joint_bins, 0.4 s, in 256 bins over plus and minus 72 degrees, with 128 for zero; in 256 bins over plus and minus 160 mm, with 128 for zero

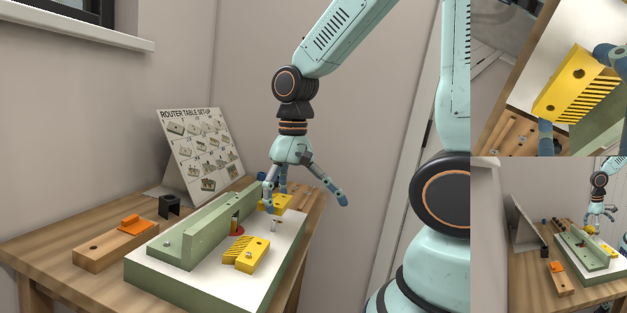R joints 25 -7 138 4 45 -22, 218 -116 85, -10 1 -100, 99 -10 -10, 136, tips 0 -112 126, 52 25 147, -52 25 147. Torso joints 171. Base. Camera 167 481 312, 29 -93 -23, -94 -32 10

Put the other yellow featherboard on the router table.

127 130 130 128 125 129 218 128 128 128 128 128 128 128 128 128 128 128 128 128
